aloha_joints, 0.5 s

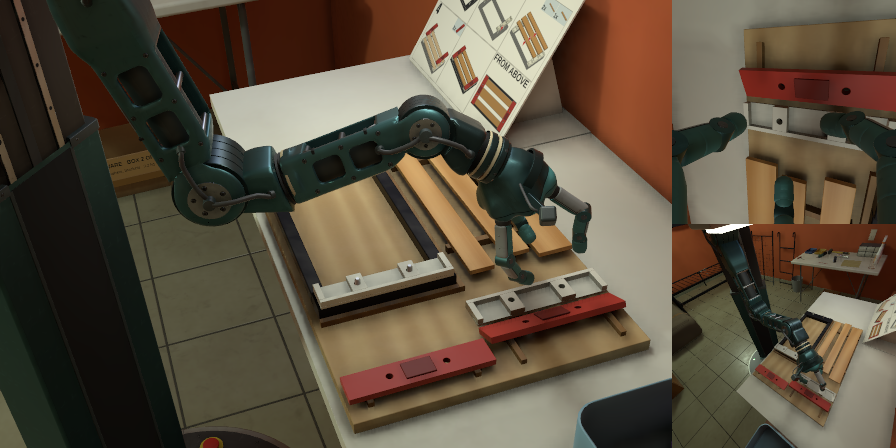R joints -29 11 97 -15 -48 -158, 535 229 908, 34 17 -92, -91 -19 -37, 71, tips 0 -44 152, 38 22 153, -38 22 153. Torso joints 740. Base. Camera 700 -623 1590, -39 70 -59, 90 43 -7
[-0.512, 0.189, 1.696, -0.267, -0.830, -2.749, 0.48, 0.000, -0.044, 0.152, 0.038, 0.022, 0.153, -0.038, 0.022, 0.153, 0.740, 0.000, 0.000, 0.000]

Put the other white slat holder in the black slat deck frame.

[-0.505, 0.429, 1.287, -0.210, -1.037, -2.815, 0.48, 0.000, -0.044, 0.152, 0.037, 0.022, 0.152, -0.037, 0.022, 0.152, 0.740, 0.000, 0.000, 0.000]
